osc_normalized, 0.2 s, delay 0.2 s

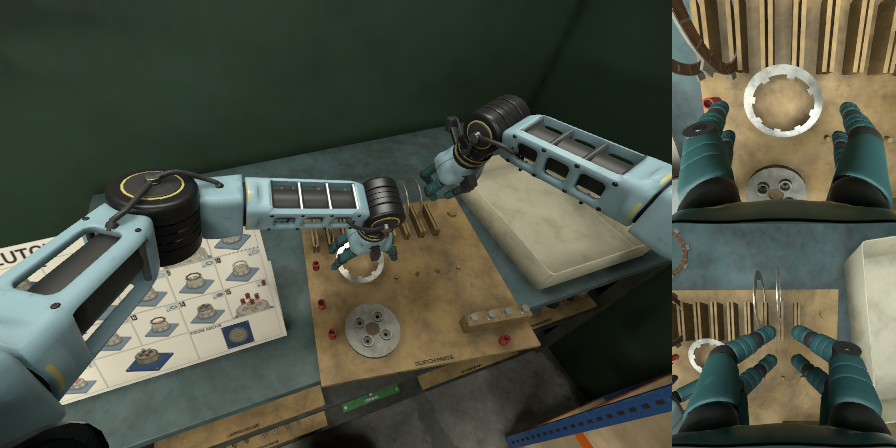R 657 -119 179, 36 13 -92, 34 -94 0, 15, tips 19 -16 131, 19 16 131, -19 16 131, -19 -16 131. L 534 23 73, 25 9 -97, 35 -94 0, 112, tips 18 66 131, 19 -66 131, -19 -66 131, -19 66 131. Base. Head 10 50. Camera 132 13 644, 64 11 -76, 17 -98 0

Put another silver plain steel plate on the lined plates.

[0.000, 0.000, 0.000, 0.000, 0.000, 0.000, 0.73, 0.000, 0.000, 0.000, 0.000, 0.000, 0.000, 0.000, 0.000, 0.000, 0.000, 0.000, 0.000, 0.004, 0.009, 0.001, 0.000, 0.000, 0.000, -0.99, 0.000, 0.000, 0.000, 0.000, 0.000, 0.000, 0.000, 0.000, 0.000, 0.000, 0.000, 0.000, 0.000, 0.000, 0.000, 0.000, 0.000]
